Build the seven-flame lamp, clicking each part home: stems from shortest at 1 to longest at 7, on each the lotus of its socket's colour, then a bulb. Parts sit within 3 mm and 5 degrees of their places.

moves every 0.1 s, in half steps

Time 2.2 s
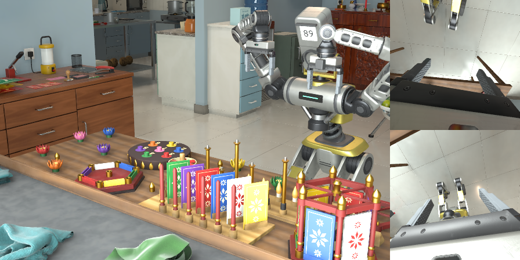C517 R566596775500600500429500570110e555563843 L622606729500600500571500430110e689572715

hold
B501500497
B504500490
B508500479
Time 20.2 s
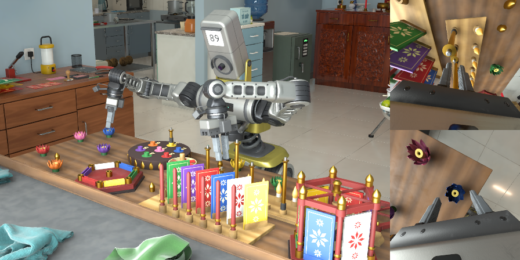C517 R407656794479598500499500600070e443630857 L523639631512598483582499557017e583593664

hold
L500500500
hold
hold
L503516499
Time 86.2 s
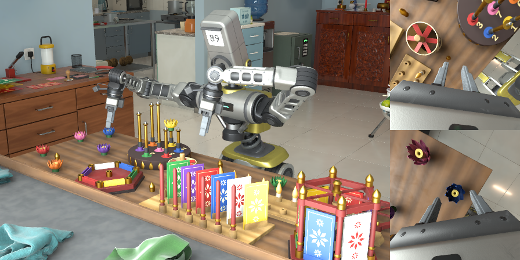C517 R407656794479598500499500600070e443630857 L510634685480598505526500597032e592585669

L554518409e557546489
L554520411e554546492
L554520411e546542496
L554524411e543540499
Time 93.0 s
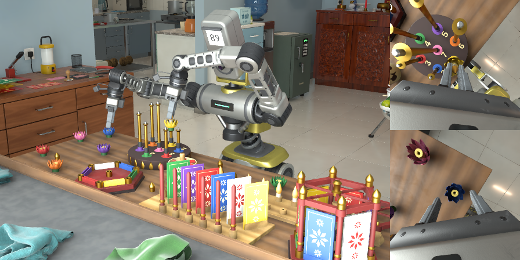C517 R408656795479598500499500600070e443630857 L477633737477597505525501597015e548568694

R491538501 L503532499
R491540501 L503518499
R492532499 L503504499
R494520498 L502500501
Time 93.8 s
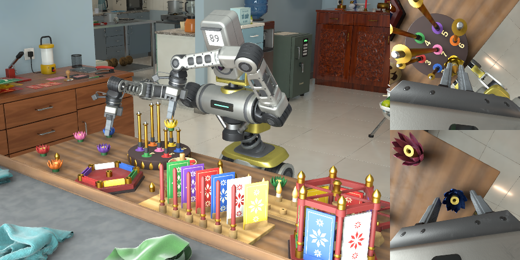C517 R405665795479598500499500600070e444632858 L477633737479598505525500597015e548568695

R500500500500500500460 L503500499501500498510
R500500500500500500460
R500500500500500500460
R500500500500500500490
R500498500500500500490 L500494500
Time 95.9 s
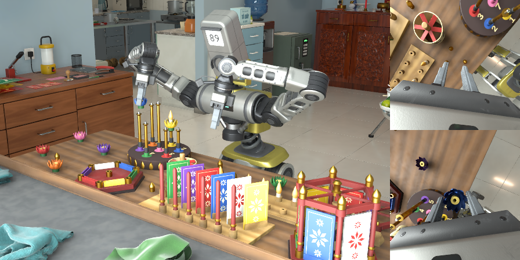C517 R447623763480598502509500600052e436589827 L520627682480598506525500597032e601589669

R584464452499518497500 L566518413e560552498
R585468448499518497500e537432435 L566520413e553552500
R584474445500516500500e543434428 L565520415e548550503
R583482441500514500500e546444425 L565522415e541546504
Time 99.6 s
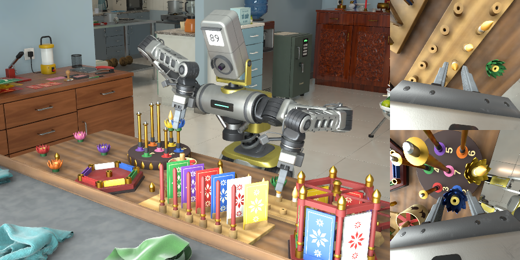C517 R485636720480598504526501597052e456571777 L565657619480598505525500597032e621616670

L497512501
L500504500
hold
hold
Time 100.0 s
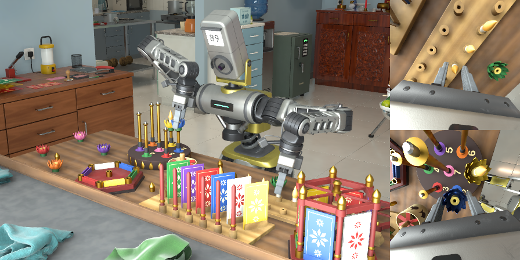C517 R485636720480598504526501597052e456570777 L565659619480598505525500597032e622617670

R500500500504500501514 L500500500500500500468
hold
hold
R500500500501500498500
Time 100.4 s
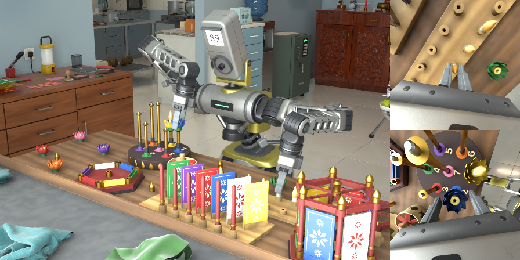C517 R485636720479598505526500597066e457570777 L565659619480598505525500597015e622616670

R502496501 L500496500
R504472499 L500474500
R503448499 L499450504
R487432500499498502500 L494448521500502500500
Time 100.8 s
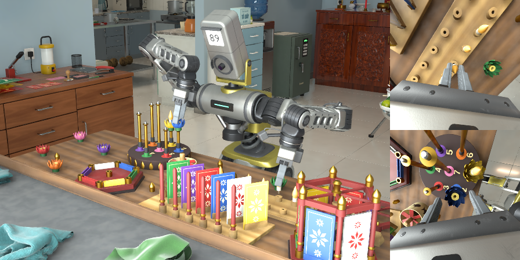C517 R485629720480598505526500597066e457569778 L564652619480598505525500597015e621615670

R463428502501496503500 L486458544
R433438503501496503500 L472466566500504500500e515496512
R409454505501494504504 L456466580501504498500
R393476508501492504500e468512535 L446466585501504498500
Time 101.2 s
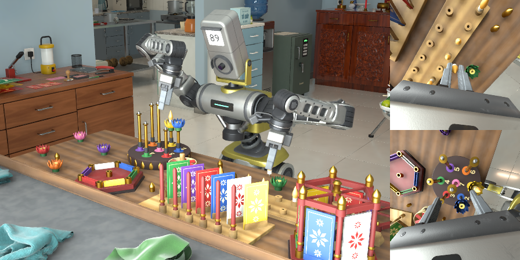C517 R469617721477597505522500598070e454569783 L557644634481598505528500596015e623614672

R387494508502492505500e465518532 L442468583501506498500
R387506508502492505500e462524529 L438470582500508500500
R388514508500490506500e460526528 L435470581502506501500
R390522509500488506500e462528529 L433470578502506501500
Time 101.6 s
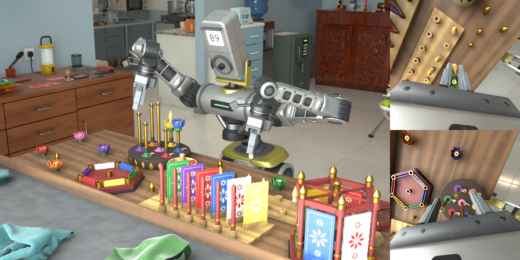C517 R445618723474596504515500599070e446574790 L544637652482598506532500595015e619609670

R390526509500486506500e464530528 L432470577502506501500
R390530509500486506500 L432472577502508501500
R392532510500486506500 L432472577501508503500
R394534511500484506500 L430474577501506503500e448448498
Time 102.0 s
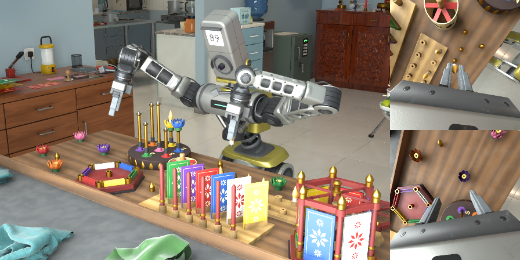C517 R421625725470595501504500600070e438581796 L530631668482598507537500593015e610599668

R394538511500484506500 L430474575501506503500e442446500
R393540512500484506500 L430472575499508502500e437446503
R396542511500484506500 L430474577501508503500e431448507
R398544512500484506500 L428476576502506501500e428450512
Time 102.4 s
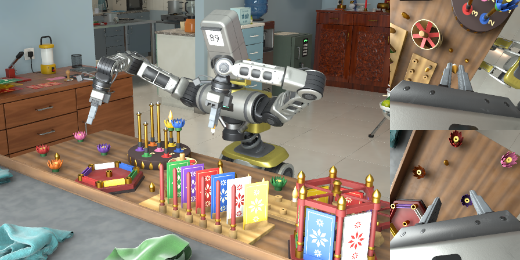C517 R398634728466594497492500600070e433589799 L514625685481598509542500591015e597587669

R398544512500486506500 L428476574502506501500e424454515
R398544512498486506500 L430478577501508503500e425458520
R400546513498486506500 L430480577501506503500e423460525
R400546513500488506500 L429484578500506500500e421464531
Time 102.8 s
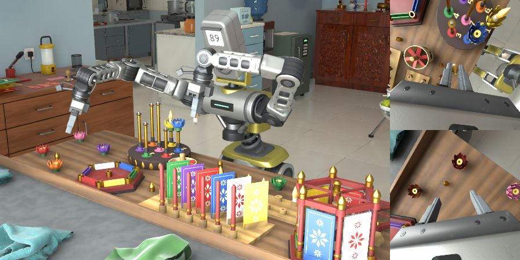C517 R376644731463593493482500598070e429597800 L499621702481598510546500589015e580577674

R402548513499488504500 L431486579500506500500e419468535
R406548513499490504500 L439492576e426474535
R417544512499492504500 L446498568499504502500e436482534
R440536508499494504500 L463508550e454490526
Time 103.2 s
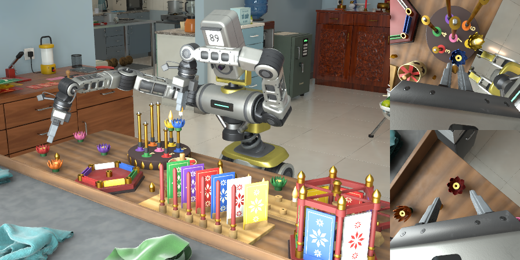C517 R357654734462592490475500597070e427605794 L486620717482598510549500587015e563571682

R463526503 L480512533
R483512500499498502500 L492508516
hold
hold
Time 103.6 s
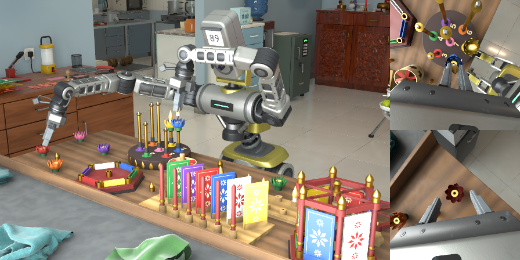C517 R354656735461591490474500596070e426608791 L484621721481598510549501587015e560571684

hold
R500500500
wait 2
L501512498501502498500
L501524498
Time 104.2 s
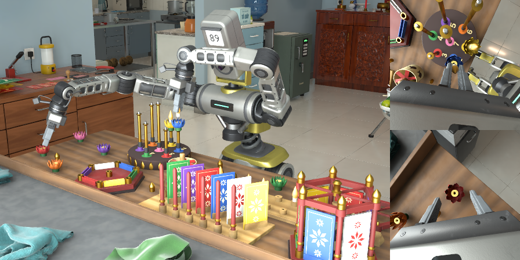C517 R354656735461591490474500596070e426608791 L485623720482598510550500587015e560571683

L501528498
L501524498
L500524500
L500526500
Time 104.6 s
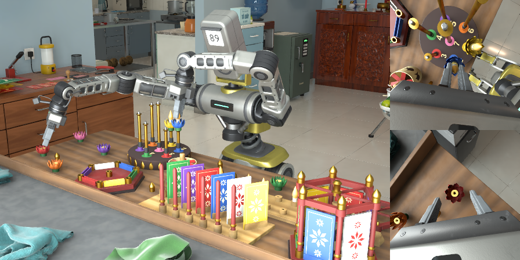C517 R354656735461591490474500596070e426608791 L485627720482598511550500586015e559573682

L501526498
L501532498
hold
hold
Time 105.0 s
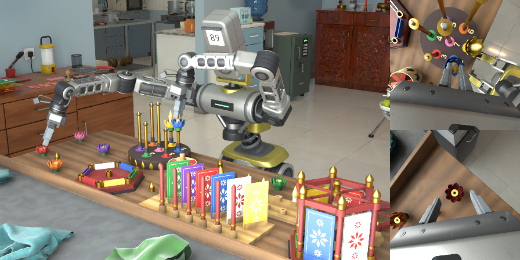C517 R354656735461591489474500596070e426608791 L485628720480597511550501587015e559573681

R489522496 L501532498499500496500
R479540493 L501530498
R479542493 L501518498
R485530495 L501504498
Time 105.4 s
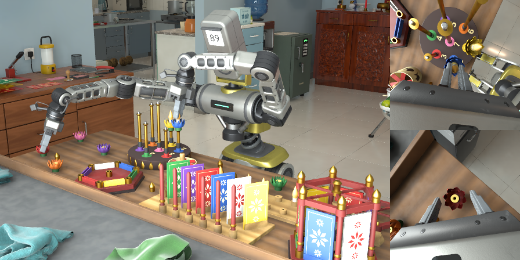C517 R351663734461591490474500596070e426612787 L484628720481598511550500587015e559573681

R491518497 L501500498
R494508498
hold
hold
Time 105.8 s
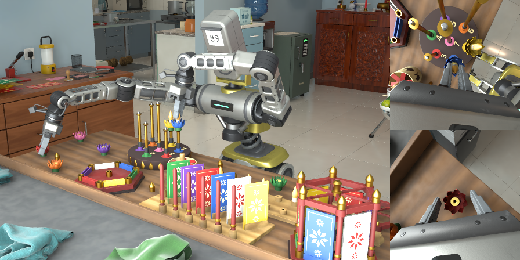C517 R350665733461591490474500596070e427614785 L484628720481598511550500587015e559573682

R500500500500500500460 L501500498499500497510
R500500500500500500460
R500502500500500500460 L500500500500500500500
R500502500500500500490
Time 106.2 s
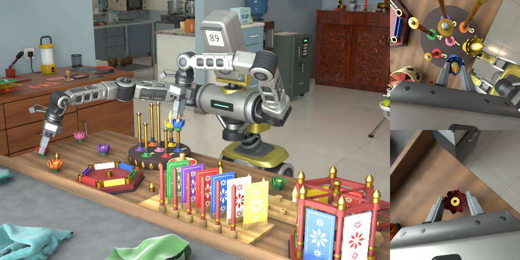C517 R350665733461591489474500596051e427614785 L485628720482598511550500587025e559573682

R500500500500500500490 L500494500
R500488500500500500490 L503464499e509486512
R502472501 L508434495
R515456499 L519440482
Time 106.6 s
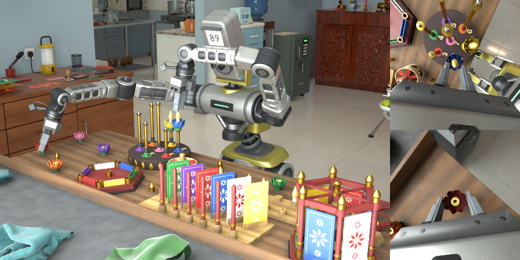C517 R350661733461591489474500596051e427613785 L486618719482598511550500587025e561571683

R532448499 L530468464
R556438493 L545490442
R577434487 L559502426500500500507
R588438481 L564512417e575530463
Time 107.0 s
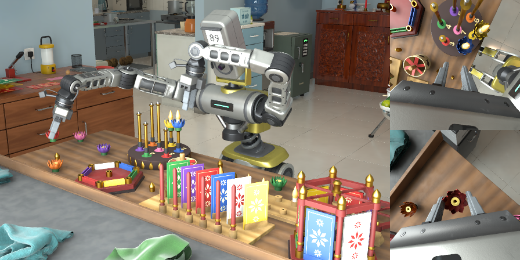C517 R363647731460591489474500596051e427604794 L496617706481598511550500587032e571574677

R591444478 L564518417e575532468
R594450475 L564518417e572538471
R595452473e516458508 L564522417e569542474
R596456471 L564524417
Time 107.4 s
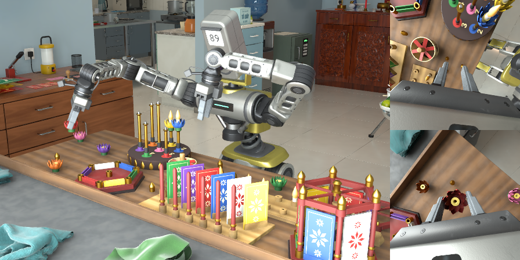C517 R383637726460591489474500597051e430595799 L510621688482598511550500587032e588582671

R598458470501502498500 L564524417
R599460468499504497500 L562524416
R598462470 L562528418
R598464470500502500500 L562528418e552542498
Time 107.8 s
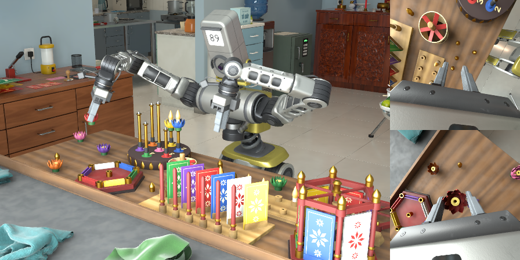C517 R405628719461591490476500597051e434588796 L524627670482598511550500586032e601593667

R601466468500504500500 L562528418e548538503
R601468468e533464467 L562528418e542538502
R600472470501502498500e536464466 L562530418e537538503
R602476471 L561532420
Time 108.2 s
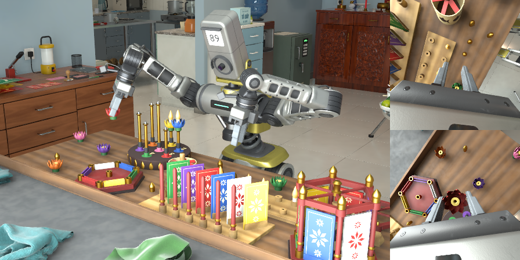C517 R427621712460591491478500598051e441580790 L537633652482598511550500586032e611602668

R605480470 L561536420
R606482472 L561536420
R607486475500498500500 L558538421
R606494477 L554538428
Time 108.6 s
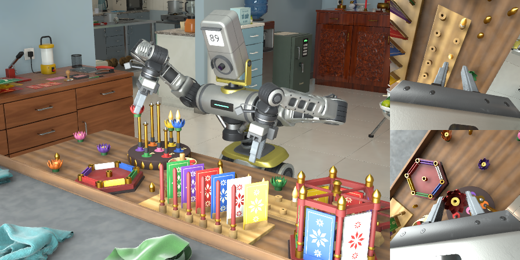C517 R450618706460591491477500597051e449575781 L550641635482598511550500587032e616609668

R605502481500496500500e545478463 L547538436
R600512487 L534534453
R589522494500496500500 L520528473
R561530501501496498500 L509516488
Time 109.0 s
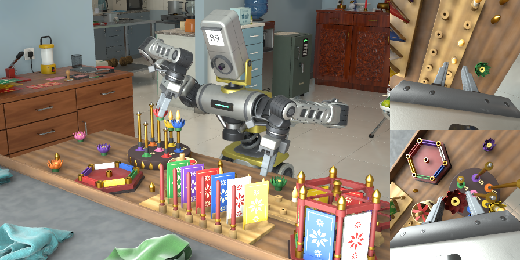C517 R470621704460591490475500597051e457571774 L556648626482598511550500586032e617612668

R535528504
R516518504
hold
hold
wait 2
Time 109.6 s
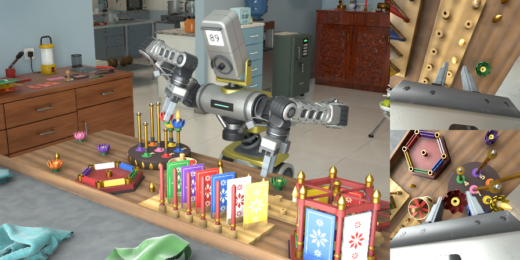C517 R473624704461592490474500597051e458572772 L556648626482598511550500587032e617612668

R500512500
R499522502499498502500
R500526500
R500522500
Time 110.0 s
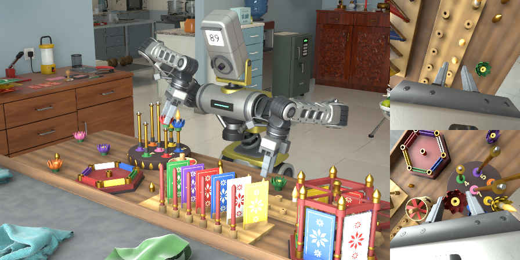C517 R473628705460591489473500596051e457573772 L556648626482598511550500587032e617612668

R500524500
R500526500
R502532501501500498500
R502540501
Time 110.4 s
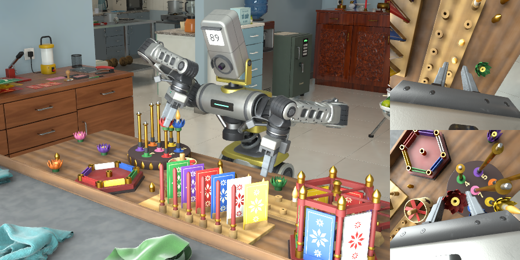C517 R473630705459591488473501596051e457573772 L556648626482598511550500587032e617612668

R502540501
hold
hold
L493524502
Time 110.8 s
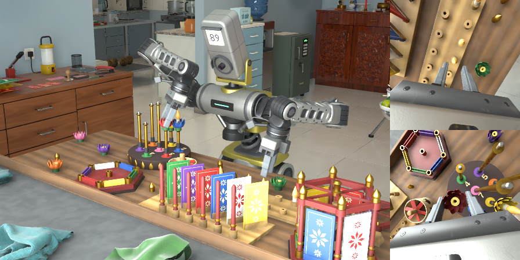C517 R473630705459590488474501596051e457573772 L556648626482598510550500587032e617612668

R502534501 L488546504
R502520501e501502498 L489552502501498498500
R502506501 L491540501
R504502501 L495524502
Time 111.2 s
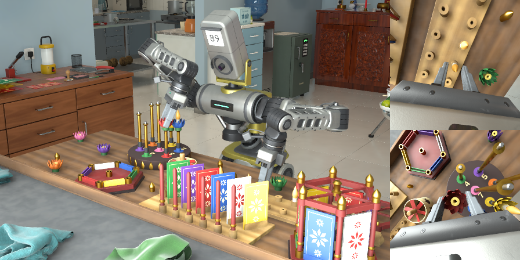C517 R473630704460591489474500596050e457573772 L554658627483598511549499587032e618615668

L497512501
hold
hold
R504502501501500498516 L500500500499500502468
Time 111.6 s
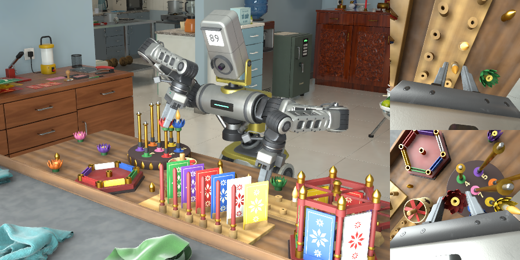C517 R473630704460591489474501596050e457573772 L554659627482598511549499587029e618615668

hold
hold
L500500500
R500496500 L500496500
R506472502 L502472501e497484501
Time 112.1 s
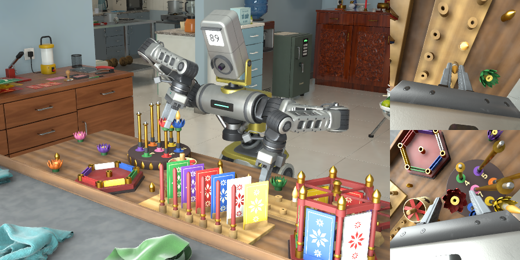C517 R473630705461591489474500596066e457573772 L554659627482598510549500587015e618615668

R506450502501500498500 L499448504
R487444495503496492500 L490438522499500497500
R459452489505494487500 L477440541
R431462503507498481500 L459442560499500497500
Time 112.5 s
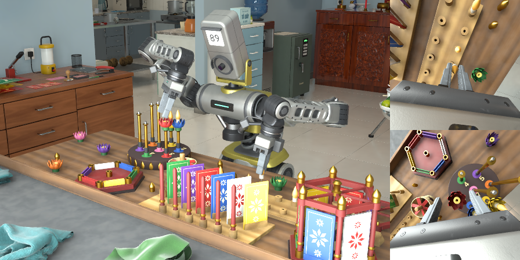C517 R470619704466593490471500596066e456572774 L552646632483598510549500587015e617611668

R415470522506504477504 L444446571499500497500
R410482542504512476500e452518544 L434452576
R415494552506522477500e456516550 L430456575501502498500
R425502554505530481500 L427460573
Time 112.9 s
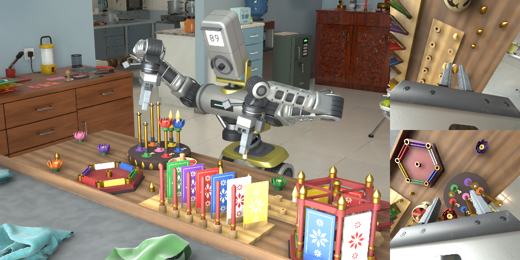C517 R452615712482598496480500598070e446576783 L539636647485598509550500587015e611604667

R434510553502532484500 L423462572e450450497
R442518549501534485500 L421464571
R448520545500536487500 L421464571501500503500
R449524541500536489500 L419468571
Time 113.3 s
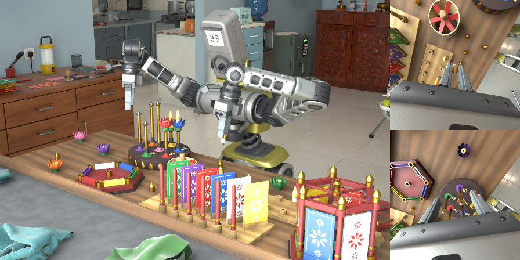C517 R439618722494600500505501600070e439581792 L522627663485598509550500587015e599593667

R449528541500536489500 L417470570501500503500
R450534539499536491500 L417472570501500503500e429454513
R450540537497536490500 L417474570503500503500e427456518
R448550537496534488500 L417474570e424460521
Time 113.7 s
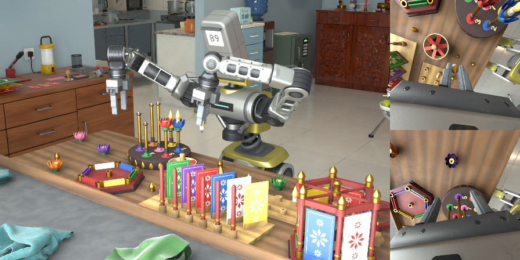C517 R428625731501600499532501595070e434587801 L504621678483598510550499587015e583584669

R442562536496532488500 L415474571501500503500
R442574530494526487500e479538539 L415478571
R445584523494520487500 L417480570
R453586513492510487500 L422486568
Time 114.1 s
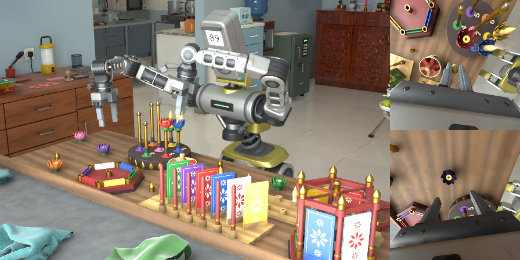C517 R416641737510599494550500586070e429595810 L486616694483598511550500587015e565577676

R461582503493502489500 L430490564
R474566497495498492500 L449500547
R488546493496496494500 L470508530
R496522494 L486508514
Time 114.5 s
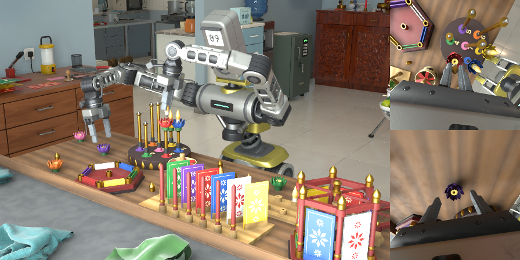C517 R410655737518598490550500587070e426603810 L474616705483598511550500587015e553576682

hold
hold
hold
hold
L501512498e504496501
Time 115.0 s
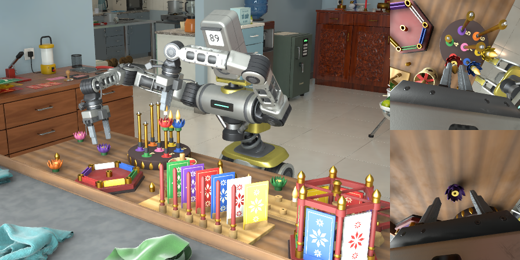C517 R409656737518598490550500587070e426604810 L474616705482598511550500587015e552576682

L501522496
L501524498
L501524498
L498526499
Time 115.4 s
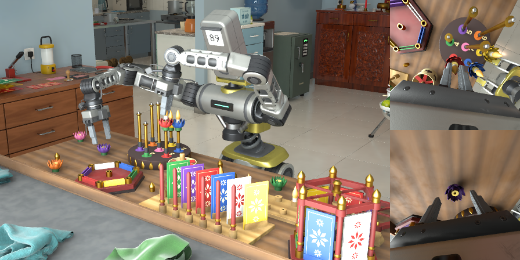C517 R410656737518598490550500587070e426604810 L474621705482598511550500587015e553576681

L501528498
L501524498
L501530498
L501532498
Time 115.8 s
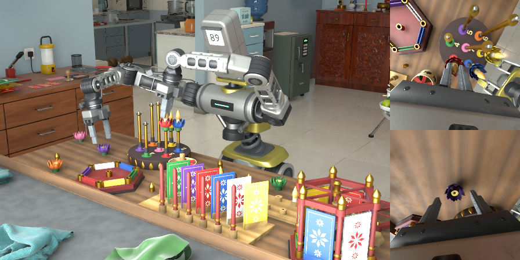C517 R410656737518598489550500587070e426603810 L474623705480597511550500587015e554577680

hold
hold
L501518496
L501504496
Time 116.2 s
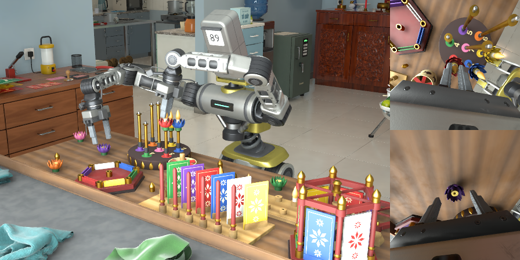C517 R410656737518598490550500587070e426604810 L474623705481597511550500587015e554577680

L501502498
L501500498499500497510
hold
hold
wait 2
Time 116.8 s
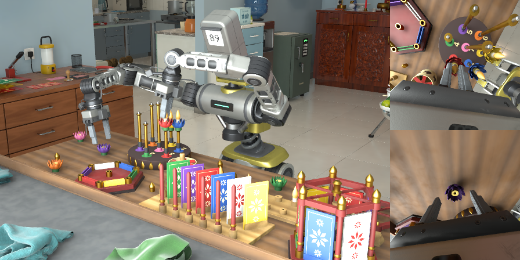C517 R410656737518598490550500587070e426604810 L474623705482598511550500587015e553577680

R500502500
L501500498
hold
L500494500
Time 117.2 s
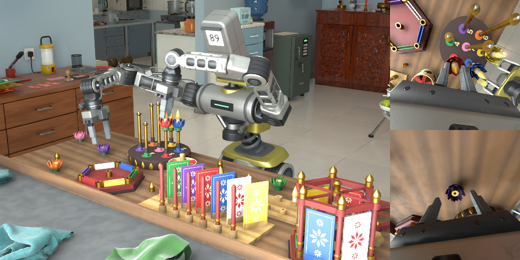C517 R410656737518598490550500587070e426604810 L474623705482598511550500587025e553577680

L503464499
L510434495
L524444487
L538474478
